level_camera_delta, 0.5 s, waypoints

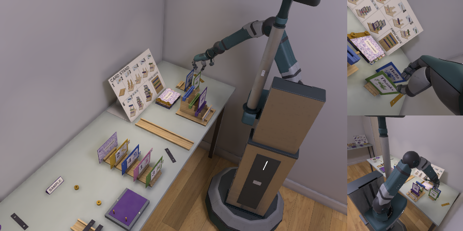R 239 1080 1583, 9 98 18, -89 0 45, 24, tips 15 27 124, 21 67 126, 5 67 125. Base. Camera 1279, 5 69 72, 100 -7 0

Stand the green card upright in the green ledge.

R499520501498503501494t500505500i500496499m500498500 B500500500
